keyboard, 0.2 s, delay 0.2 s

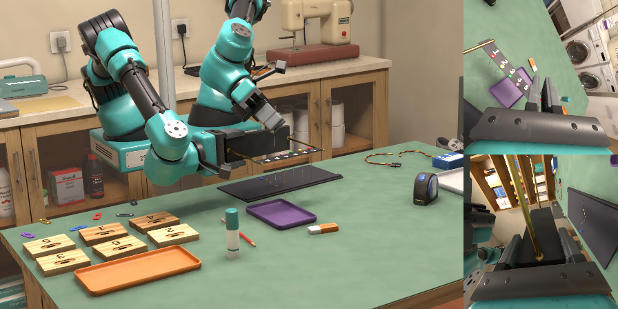R -11 471 1720, 85 1 53, -1 100 0, 60. L 73 395 1632, 60 56 -57, -30 -50 -81, 7. Camera 1401, -1 27 96, 100 5 0

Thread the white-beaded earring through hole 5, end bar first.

R> x10 L> f8 s2 i4 e4 l1 x2
